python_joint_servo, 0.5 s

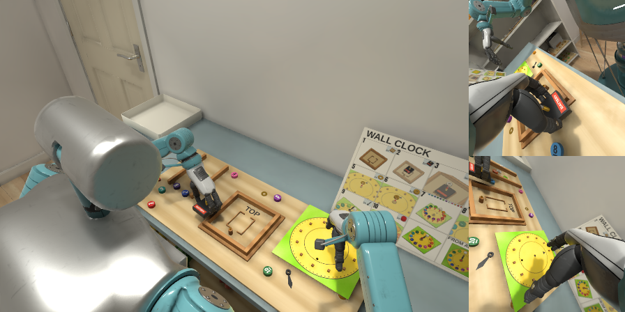R joints 47 67 -20 120 79 -77 4, 479 -303 150, 0 0 -100, 82 57 0, 96, tips 15 -12 123, 21 106 124, 4 106 125. L joints 58 36 -45 115 83 -85 -32, 422 97 75, -1 1 -100, 7 100 1, 51, tips 15 -13 124, 21 -79 125, 4 -79 125. Torso joints 226. Base. Camera -8 -421 801, 58 52 -62, 64 -77 -4
right.servo_j([0.813, 1.170, -0.346, 2.099, 1.377, -1.348, 0.073])
right.gripper.move(0.096)
right.move_thumb(0.015, -0.012, 0.123)
right.move_index(0.021, 0.106, 0.124)
right.move_middle(0.004, 0.106, 0.125)
left.servo_j([1.004, 0.632, -0.781, 2.004, 1.457, -1.492, -0.557])
left.gripper.move(0.051)
left.move_thumb(0.015, -0.013, 0.124)
left.move_index(0.021, -0.079, 0.125)
left.move_middle(0.004, -0.079, 0.125)
torso.move(0.226)
base.move(0.000, 0.000, 0.000)

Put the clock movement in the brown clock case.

right.servo_j([0.812, 1.171, -0.345, 2.100, 1.378, -1.346, 0.074])
left.servo_j([1.105, 0.339, -0.908, 1.743, 1.269, -1.429, -0.473])
left.gripper.move(0.036)
left.move_thumb(0.016, -0.030, 0.122)
left.move_index(0.021, -0.068, 0.124)
left.move_middle(0.004, -0.073, 0.124)
